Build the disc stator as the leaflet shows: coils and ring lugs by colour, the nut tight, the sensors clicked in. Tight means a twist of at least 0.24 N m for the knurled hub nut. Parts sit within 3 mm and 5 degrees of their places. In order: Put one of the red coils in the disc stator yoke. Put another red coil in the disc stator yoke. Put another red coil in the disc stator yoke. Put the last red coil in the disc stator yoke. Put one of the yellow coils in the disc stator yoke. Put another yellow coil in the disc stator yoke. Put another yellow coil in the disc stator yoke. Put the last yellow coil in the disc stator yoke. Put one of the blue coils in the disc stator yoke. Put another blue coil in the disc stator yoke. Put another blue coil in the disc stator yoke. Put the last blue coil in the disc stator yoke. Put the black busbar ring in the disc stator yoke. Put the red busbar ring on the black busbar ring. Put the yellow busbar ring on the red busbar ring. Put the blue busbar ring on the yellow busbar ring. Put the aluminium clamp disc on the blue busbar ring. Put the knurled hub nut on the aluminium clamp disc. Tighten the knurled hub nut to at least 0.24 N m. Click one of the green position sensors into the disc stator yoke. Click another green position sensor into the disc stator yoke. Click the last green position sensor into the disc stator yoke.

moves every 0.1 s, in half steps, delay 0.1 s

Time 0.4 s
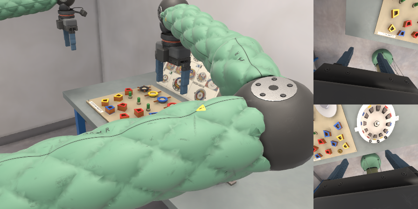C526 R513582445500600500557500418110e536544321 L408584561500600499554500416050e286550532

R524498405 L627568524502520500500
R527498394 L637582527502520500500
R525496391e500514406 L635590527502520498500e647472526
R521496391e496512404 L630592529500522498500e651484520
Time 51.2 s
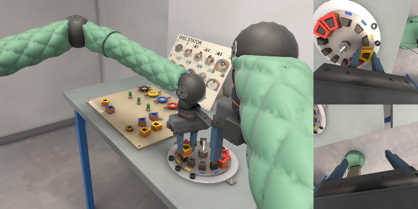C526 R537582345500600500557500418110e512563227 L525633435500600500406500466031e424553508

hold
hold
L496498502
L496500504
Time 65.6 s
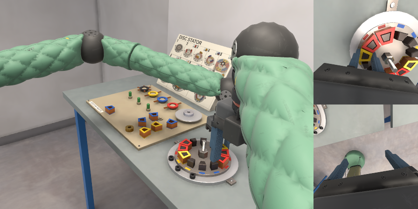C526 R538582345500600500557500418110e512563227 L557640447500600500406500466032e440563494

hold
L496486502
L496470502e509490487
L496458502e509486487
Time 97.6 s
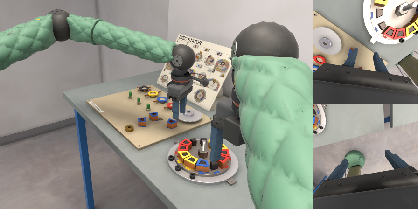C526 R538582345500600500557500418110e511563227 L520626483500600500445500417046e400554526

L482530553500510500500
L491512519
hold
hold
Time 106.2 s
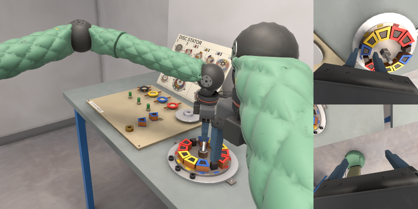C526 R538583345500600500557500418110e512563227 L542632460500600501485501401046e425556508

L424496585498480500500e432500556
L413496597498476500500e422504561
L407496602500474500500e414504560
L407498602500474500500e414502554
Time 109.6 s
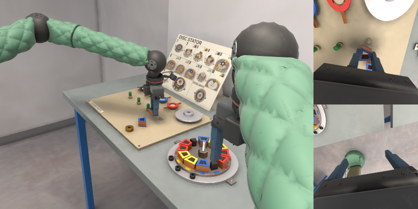C526 R538582345500600500557500418110e511563226 L500632507500600500526500403031e378554536

L540478441500496500500e566494474
L560496412500496500500e593498462
L571498396500496500500e601502455
L575496389500494498500e608504447
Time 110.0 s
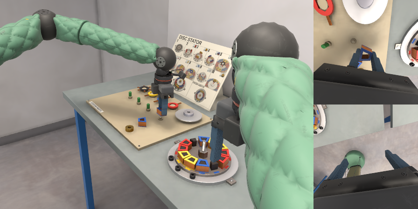C526 R538583345500600500557500418110e511563226 L512630491499600500529500404031e393552529

L576496385500494498500e608504441
L573496389500494498500e609506435
L571496392500494498500e607512431
L562498408e590512436
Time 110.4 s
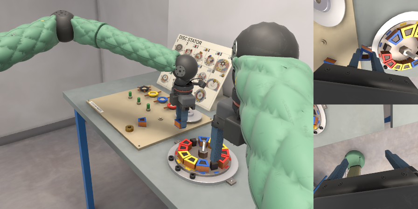C526 R538582345500600500557500418110e511563227 L528630467500600500533501406031e414551517

L547500429500498500500e572516447
L525508460498498500500e548520465
L507514484e527520482
L498510502
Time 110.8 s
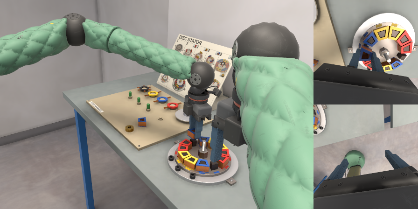C526 R538583345500600500557500418110e512563227 L535632457499600500534500406031e422552510

L496500502500500498500
hold
hold
hold
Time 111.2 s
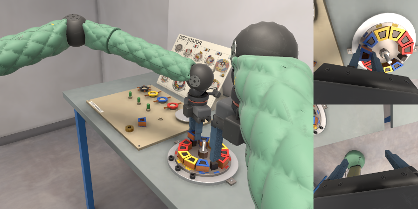C526 R538582345500600500557500418110e511563227 L535633457500600500534500406031e422552510

L498498502
hold
hold
hold
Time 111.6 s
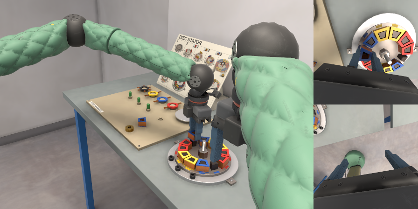C526 R538582345500600500557500418110e512563227 L535633457500600500534500406031e422553510

hold
L498498500
L498500500
L496504502
L496506502
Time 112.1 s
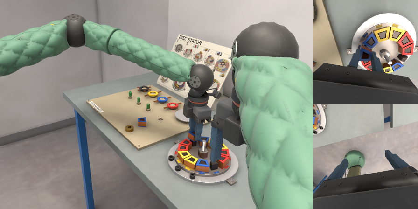C526 R538582345500600500557500418110e511563227 L535634457500600500534500406031e422553510

L496508500
L496508500
L498508500
L498508500
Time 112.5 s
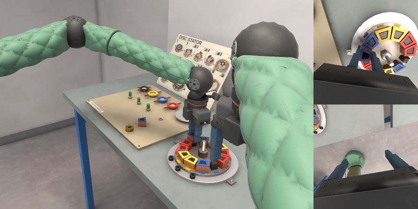C526 R538582345500600500557500418110e512563227 L535636457500600500534500406031e422554511

L498506500
L498508500
L498508502
L498508502
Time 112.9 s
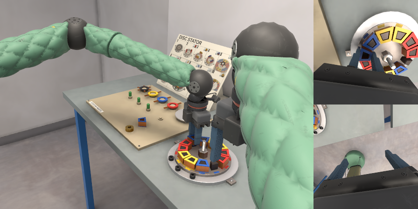C526 R538582345500600500557500418110e512563227 L535639457500600500534500406031e423556511

L498506500
L498506500
L498506500
hold
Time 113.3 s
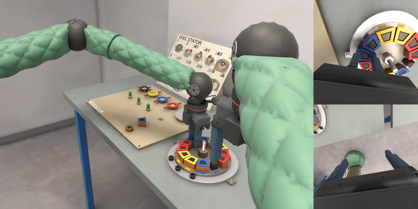C526 R538582345500600500557500418110e512563227 L535640457500600500534500406031e423557511

hold
L498496500
hold
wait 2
L496496500
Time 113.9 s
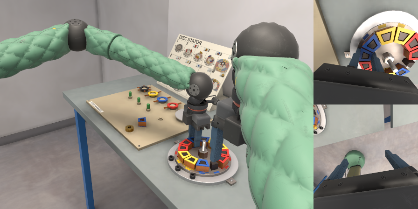C526 R538582345500600500557500418110e512563227 L535640457500600500534500406031e423557511

hold
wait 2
L498496500500500500510
L498496500500500500509
hold
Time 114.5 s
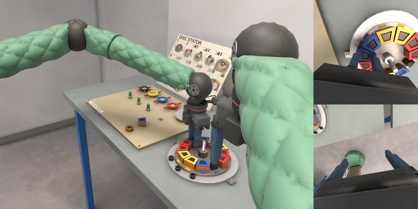C526 R538582345500600500557500418110e511563227 L535640457500600500534500406041e423557511

hold
L496494502
L498482502
L498468502
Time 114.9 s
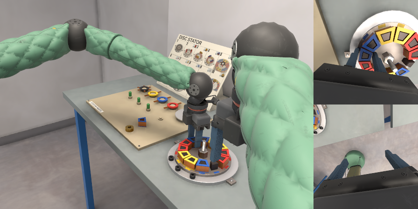C526 R538582345500600500557500418110e512563227 L535640457500600500534500406040e423556511

L496460502
L489462507500494500506
L464474526500474500500e479488515
L437490548500452500500e452488535
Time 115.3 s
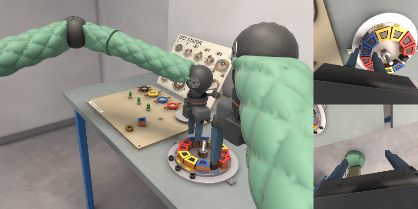C526 R538582345500600500557500418110e512563227 L534633458500600500538500407046e419553513

L411496572500432500500e426488551
L396498583500420500500e410490558
L392496587500416500500e404490556
L392496587500414500500e400490552
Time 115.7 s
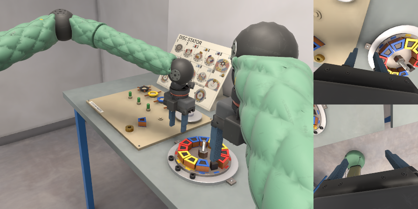C526 R537582345500600500557500418110e511563227 L515632474500600500578500438046e399548525

L392498585498414500500e399496547
L396498581498418500500e401498542
L411498570500432502500e418502531
L434496554500448502500e441502520
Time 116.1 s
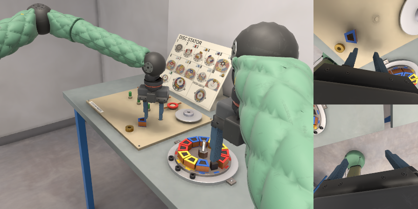C526 R538582345500600500557500418110e511563226 L494632491501600500600499494046e375546535

L464502528500472502500
hold
L498500500
hold
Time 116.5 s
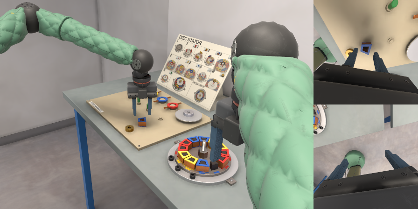C526 R538583345500600500557500418110e511563226 L487633496500600500599500511046e371546536

hold
hold
hold
hold
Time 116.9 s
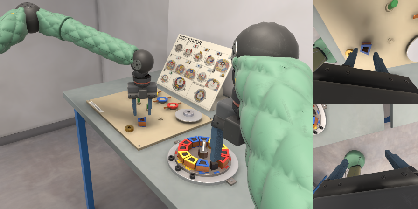C526 R538582345500600500557500418110e511563227 L487633496500600500599500511046e371546536

L498496498
hold
hold
hold
